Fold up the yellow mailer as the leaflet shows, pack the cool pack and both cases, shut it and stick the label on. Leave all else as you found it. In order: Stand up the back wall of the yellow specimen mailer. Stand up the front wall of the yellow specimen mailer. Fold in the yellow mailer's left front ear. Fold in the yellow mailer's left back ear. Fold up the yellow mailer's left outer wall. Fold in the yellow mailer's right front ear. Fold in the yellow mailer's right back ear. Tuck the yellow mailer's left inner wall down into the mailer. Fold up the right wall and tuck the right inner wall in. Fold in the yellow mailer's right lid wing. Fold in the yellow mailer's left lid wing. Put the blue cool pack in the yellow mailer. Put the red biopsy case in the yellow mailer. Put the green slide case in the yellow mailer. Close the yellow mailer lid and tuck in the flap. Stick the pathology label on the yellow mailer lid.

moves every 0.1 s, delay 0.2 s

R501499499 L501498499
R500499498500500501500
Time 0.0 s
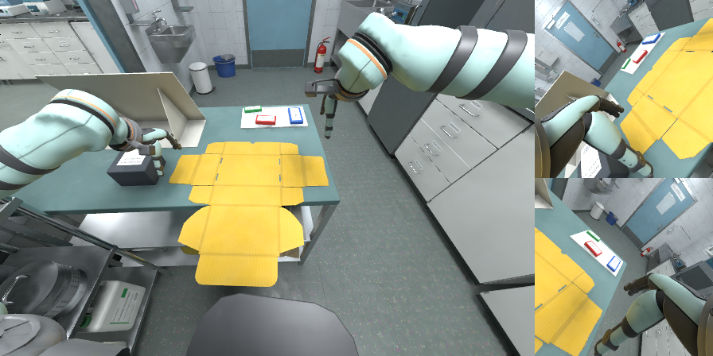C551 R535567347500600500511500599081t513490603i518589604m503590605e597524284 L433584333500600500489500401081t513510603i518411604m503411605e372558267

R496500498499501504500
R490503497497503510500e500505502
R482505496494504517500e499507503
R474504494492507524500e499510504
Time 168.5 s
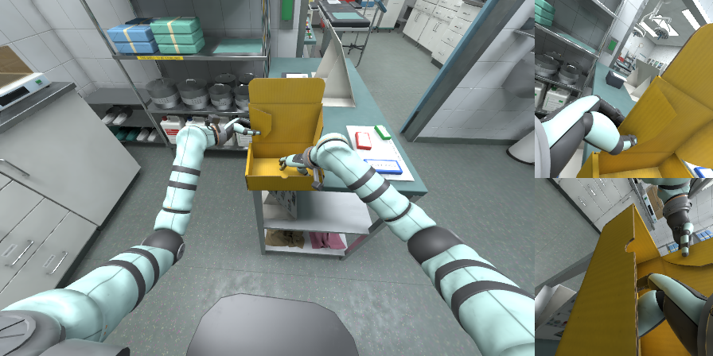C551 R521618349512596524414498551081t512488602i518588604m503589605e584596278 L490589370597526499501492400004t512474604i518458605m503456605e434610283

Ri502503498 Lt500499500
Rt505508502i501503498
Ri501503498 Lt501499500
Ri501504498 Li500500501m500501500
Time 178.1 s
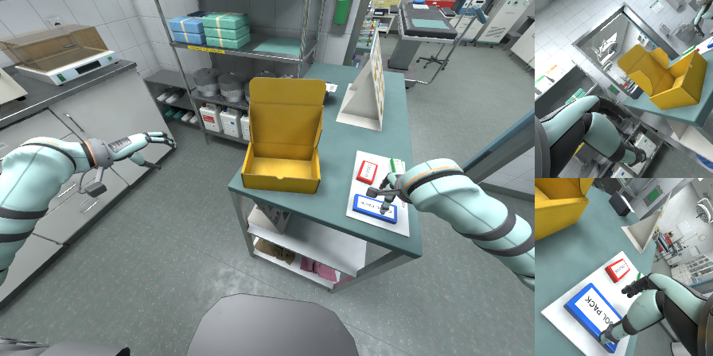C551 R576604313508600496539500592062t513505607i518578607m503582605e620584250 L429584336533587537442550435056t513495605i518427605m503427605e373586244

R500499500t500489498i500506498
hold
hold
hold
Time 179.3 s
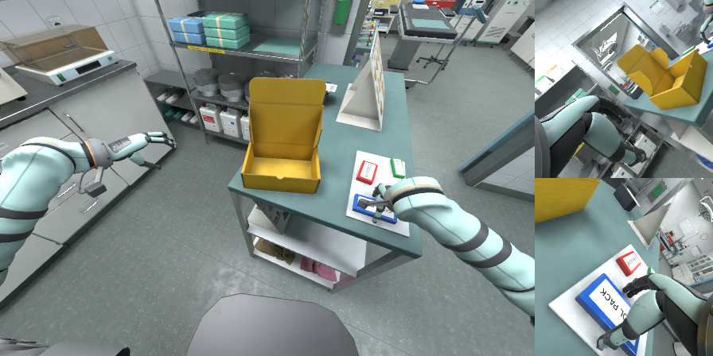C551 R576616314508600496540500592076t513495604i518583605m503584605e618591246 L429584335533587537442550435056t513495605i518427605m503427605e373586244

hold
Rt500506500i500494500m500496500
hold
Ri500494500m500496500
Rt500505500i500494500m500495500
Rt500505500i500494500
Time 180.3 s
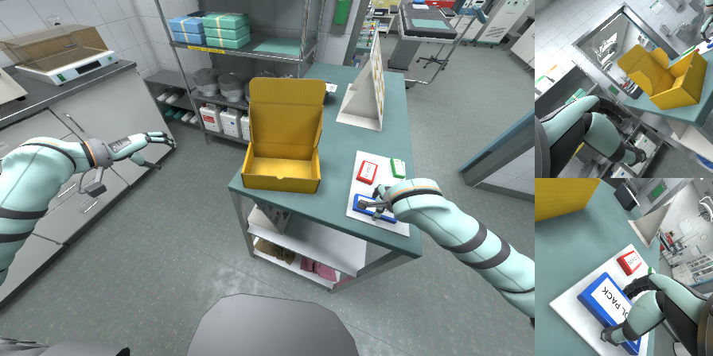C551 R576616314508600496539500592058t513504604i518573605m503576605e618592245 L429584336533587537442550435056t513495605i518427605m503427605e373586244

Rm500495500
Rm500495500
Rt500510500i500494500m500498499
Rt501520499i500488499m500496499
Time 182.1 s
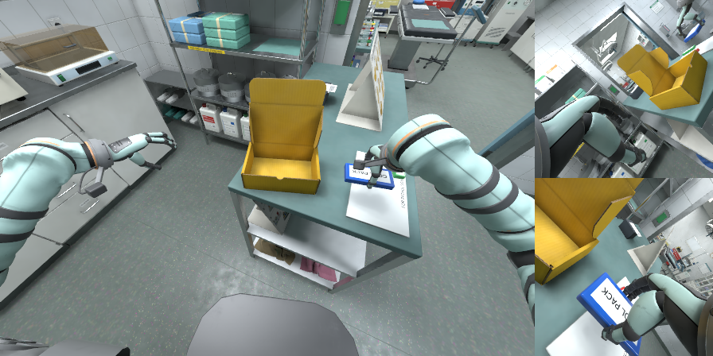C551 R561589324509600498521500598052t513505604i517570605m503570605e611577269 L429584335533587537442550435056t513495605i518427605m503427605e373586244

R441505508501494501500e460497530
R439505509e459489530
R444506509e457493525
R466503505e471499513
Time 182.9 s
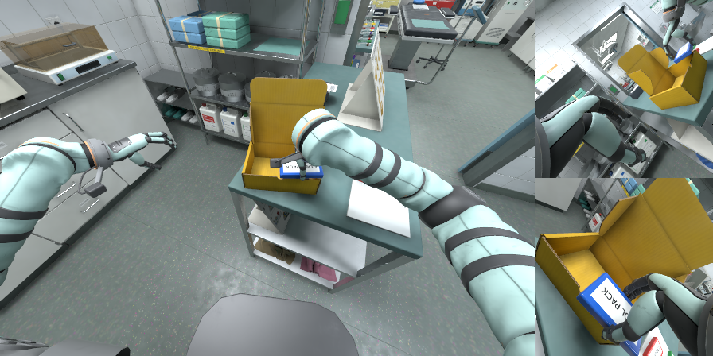C551 R521592331509600500501500600052t513505604i517570605m503570605e584576289 L429584335533587537443550435056t513495605i518427605m503427605e373586244

hold
R485499512500502500500
R472501526500503500500
R472505533500503500500
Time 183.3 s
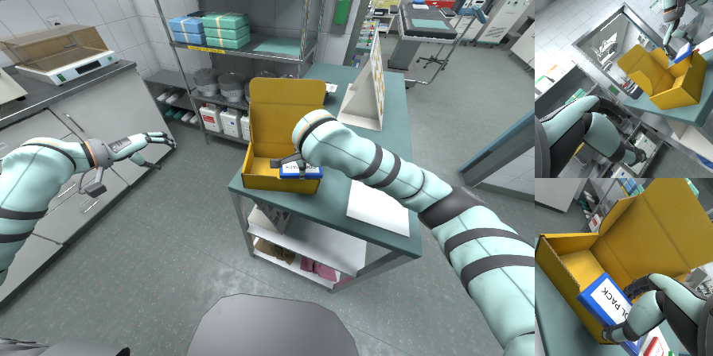C551 R521592331508600500501500600052t513505604i517570605m503570605e583577289 L429584335533587537442550435056t513495605i518427605m503427605e373586244

R479511535501503500500
R491523529
R500534521
R503540512t500526496i500483498
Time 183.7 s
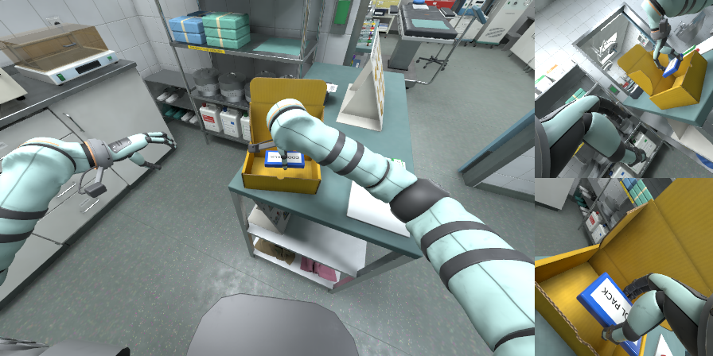C551 R510595345509600498506501600052t513505604i517570605m503570605e570576293 L429584335533587537443550435056t513495605i518427605m503427605e373586244

R502542505
R501532501
R501519499
R501508498
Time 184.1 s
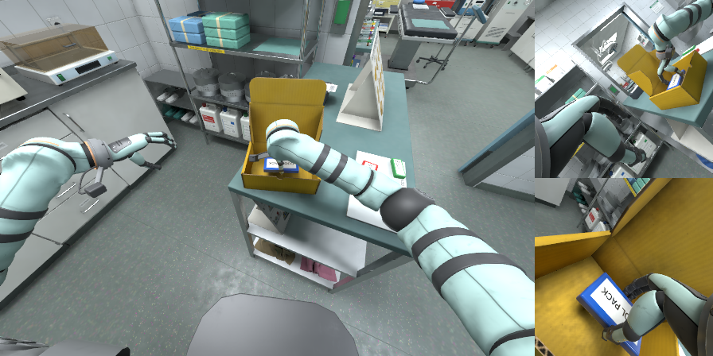C551 R509612352509600499507500600052t512505604i518570605m503570605e568582291 L429584335533587537442550435056t513495605i518427605m503427605e373586244

hold
R501499499
hold
R501499499t501520498i500487499m500493499
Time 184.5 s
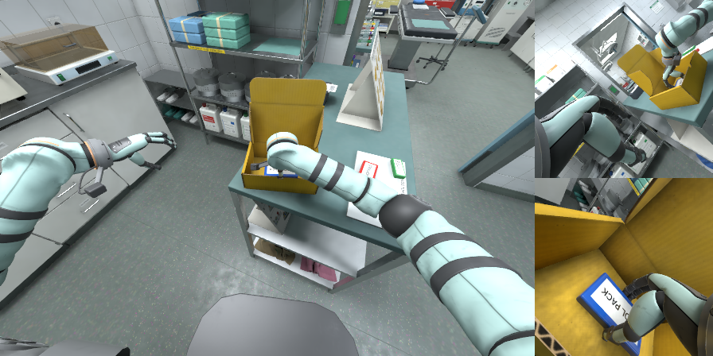C551 R509618352508600500506500600052t511505604i518569605m503570605e568584290 L429584335533587537442550435056t513495605i518427605m503427605e373586244

Rt500507500i500496500m500497500
Rt500499500i500501500m500501500
Rt500499500i500501500m500501500
Rt500499500i500502500m500502500
Rt500499500i500503500m500503500
Rt500496500i500508500m500506500
Rt501493500i500511500m500508500
Rt501496500i500511499
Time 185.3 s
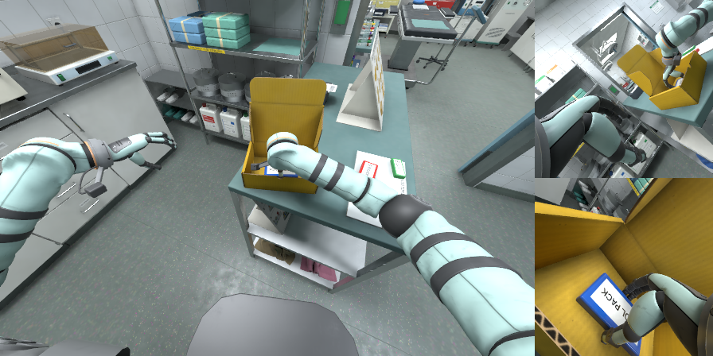C551 R510618352508600500506500600058t511502604i518571605m503573605e568584290 L429584335533587537442550435056t513495605i518427605m503427605e373586244

Rt501499500i500508499
Ri500501500
Ri500498501
Ri500496501m501501500
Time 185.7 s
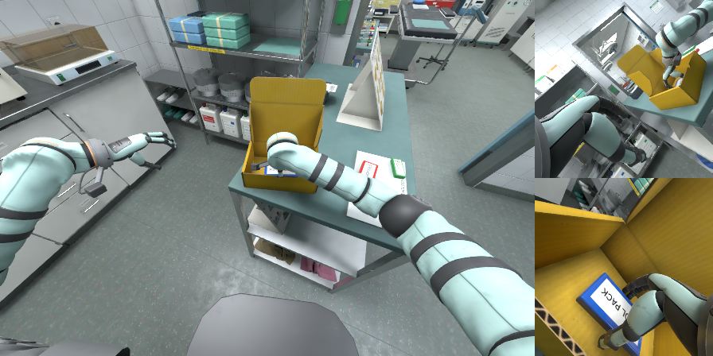C551 R510618352508600500506500600072t512497604i518583605m503580605e568584290 L429584335533587537442550435056t513495605i518427605m503427605e373586244

Rt500501500
hold
R501495498t500502500i500498500m500499500
R500477494i500499500
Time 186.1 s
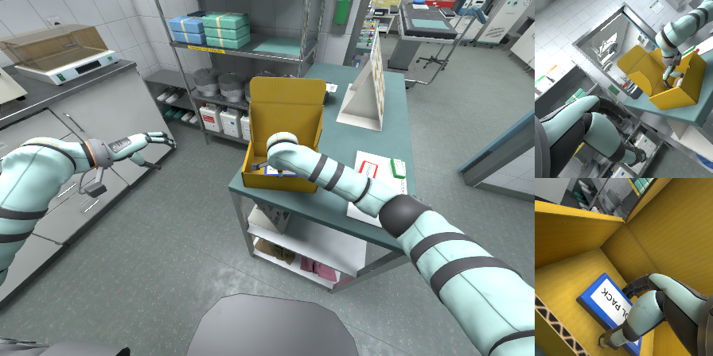C551 R510618352508600500506500600070t512498604i518581606m504580605e568584290 L429584335533587537442550435056t513495605i518427605m503427605e373586244

R500457488
R502450480e504485507
R508453472
R520464462
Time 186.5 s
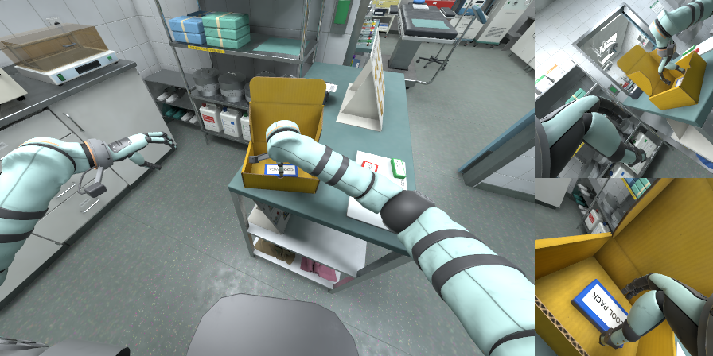C551 R509606348508600500506500600067t512500604i518580606m504580605e568582290 L429584335533587537442550435056t513495605i518427605m503427605e373586244

R534475455e540488495
R550487463e555483489
R561494476e558492478
R565498486498498500500e553505468
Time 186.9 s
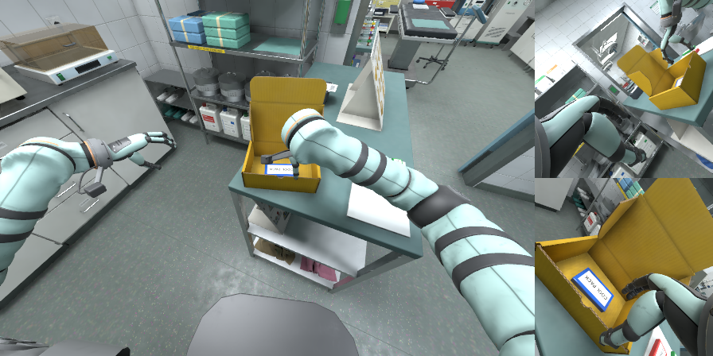C551 R520592333508600501506498600067t512500604i518580606m504580605e579577290 L429584335534586537443550435056t513495605i518427605m503427605e373586244

R565500492498495499500e548514460
R562505500499487499500
R556508507500479499500
R546509513500474499500
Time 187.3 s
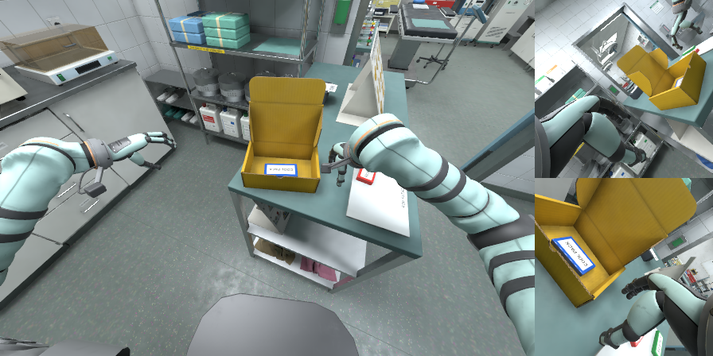C551 R547592328508600500499500600067t512500604i518580606m504580605e602579277 L429584335533587537442550435056t513495605i518427605m503427605e373586244

R535510516500472499500e507516478
R529511519501472499500e500514488
R527510520501472499500e497508496
R527509520501472499500e496502503
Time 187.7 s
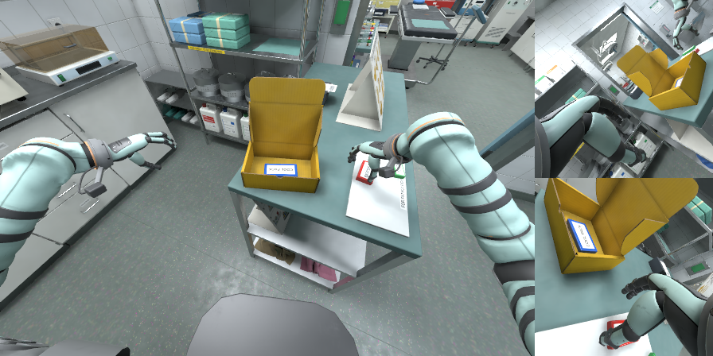C551 R565597334507600503461500592067t512500604i518580606m504580605e611587262 L429584336533587537442550435056t513495605i518427605m503427605e373586244

R527510520501472500500e494498509
R527510520501472500500e492495516
R525509518501474499500e490491520
R515505511501484499500
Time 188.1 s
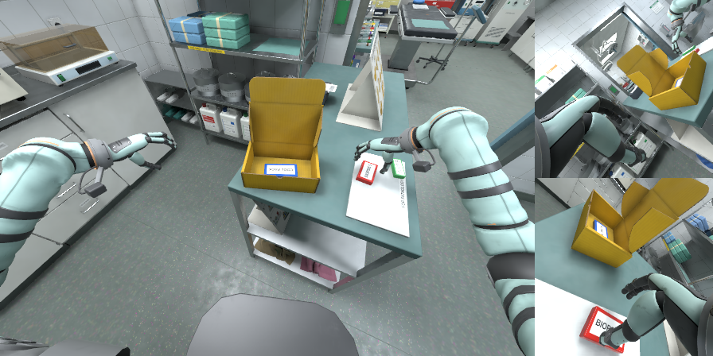C551 R577602344505600506427499568067t512500604i518580606m504580605e610589262 L429584335533587537442550435056t513495605i518427605m503427605e373586244

R505500503501494499500
hold
hold
R501514499500500499500
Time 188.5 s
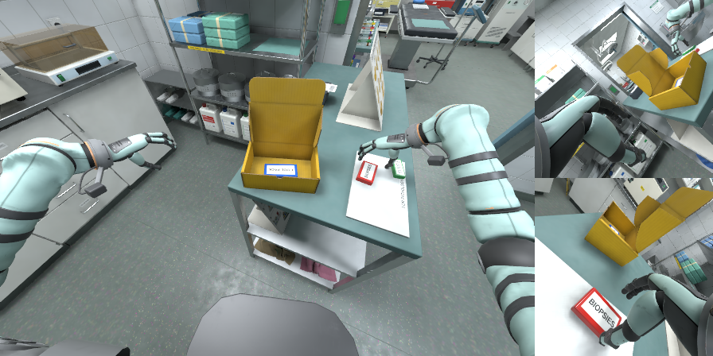C551 R582604348504600507414499552067t512500604i518580606m504580605e607586267 L429584335533587537442550435056t513495605i518427605m503427605e373586244

R502528501500499500500
R502528501500499500500
R501521499
R500511498
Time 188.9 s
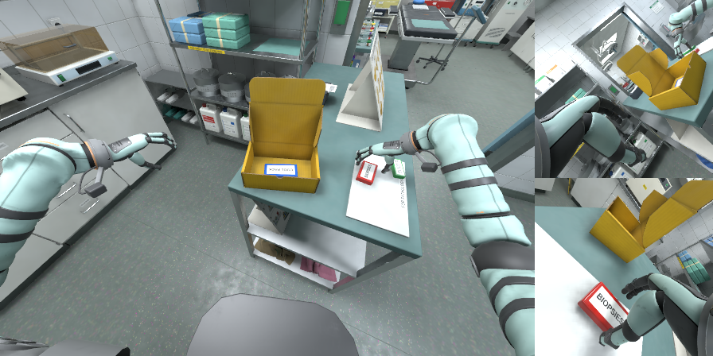C551 R583612348504600507414500551067t512500604i518580606m504580605e606589267 L429584335533587537442550435056t513495605i518427605m503427605e373586244

hold
hold
hold
Rt500504500i500498500m500497500
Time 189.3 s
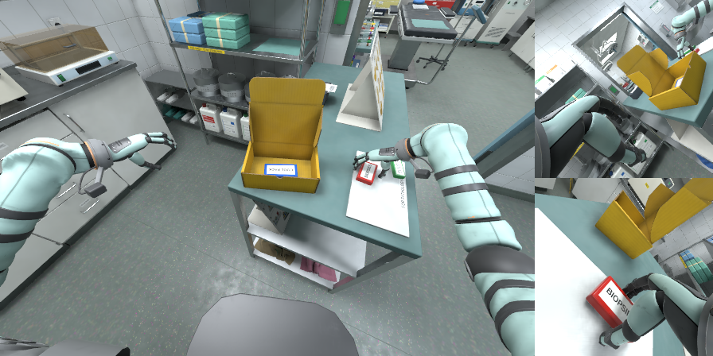C551 R583617348504600507414500551067t512500604i518580606m504580605e605592266 L429584335533587537442550435056t513495605i518427605m503427605e373586244

Rt500506500i500496500m500495500
Rt500506500
Rt500506500i500496500m500495500
R501499499t500506500i500496500m500495500
Rt500505500i500496500m500495500
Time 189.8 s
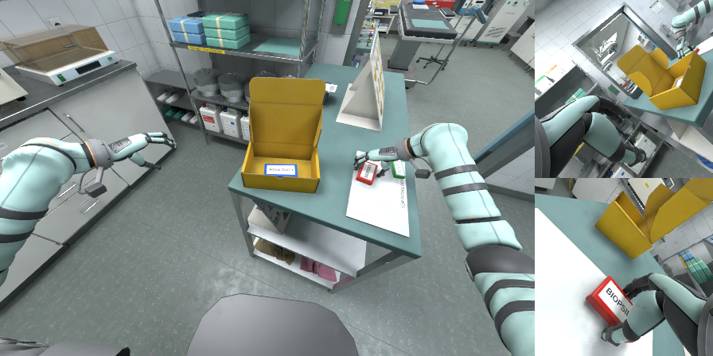C551 R583616348504600507414500551058t512505604i518576606m504575605e605592265 L429584335533587537442550435056t513495605i518427605m503427605e373586244

Rt500505500i500496500m500495500
Rt500505500i500496500m500495500
Rt500499500i500495500m499500500
Rt500499500
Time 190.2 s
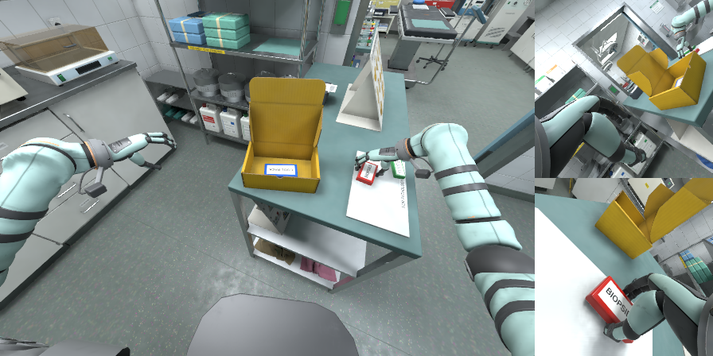C551 R583617348504600508414500551049t513510604i518573605m504570605e605592266 L429584335533587537442550435056t513495605i518427605m503427605e373586244

R500499499i500495500
Ri500495500
hold
Rt500506500i500497500m501498500
Rt501516498i500492499m501495499
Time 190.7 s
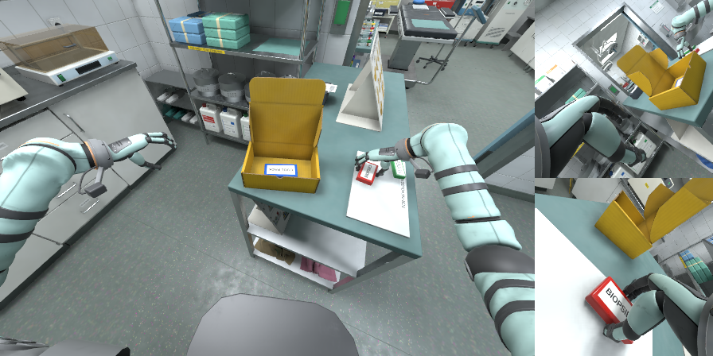C551 R583616348504600508414500551049t513509604i518570605m503570606e605592266 L429584335533587537442550435056t513495605i518427605m503427605e373586244

Rt502524496i500486498m501492498
Rt502525495i500484498m500491498
Rt502525495i500482497m500490498
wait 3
R499476498500501500500
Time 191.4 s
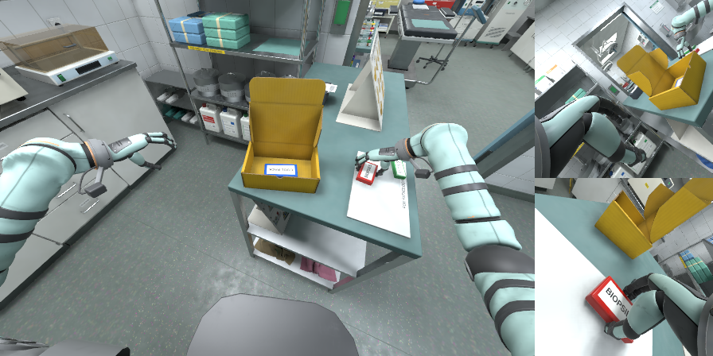C551 R583616348504600507414500551044t513512605i518569605m504569605e605592266 L429584335533587537442550435056t513495605i518427605m503427605e373586244

R495453497500503500500
R484443494500509500500e510479507
R474444489500515500500e509481506
R471457484500521500500e509487500
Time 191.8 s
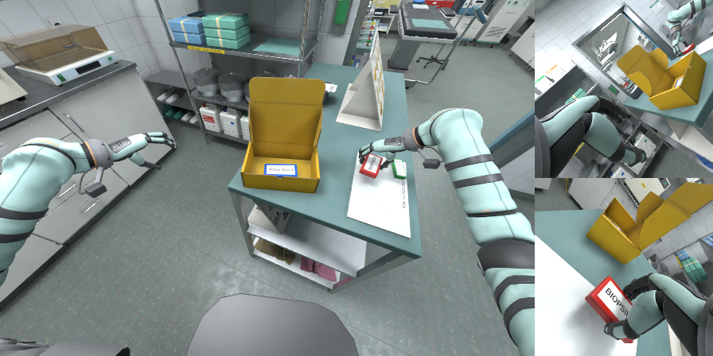C551 R581604348505600507416500554044t513511605i518568605m504569605e607587266 L429584335533587537442550435056t513495605i518427605m503427605e372586244

R472474480500525501500
R474488477500527501500
R476496476500528501500
R476499477500528501500e502495501
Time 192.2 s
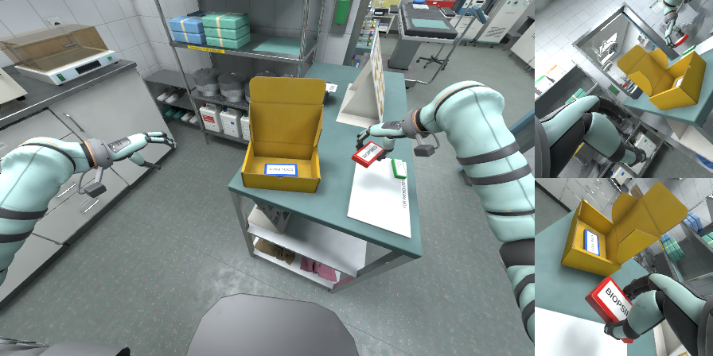C551 R569588340508600506439500579044t513511605i518568605m504569605e612581266 L429584335533587537442550435056t513495605i518427605m503427605e373586244

R475499479499527501500e497493508
R467500481499527501500
R458502484500526501500
R447503492500519501500
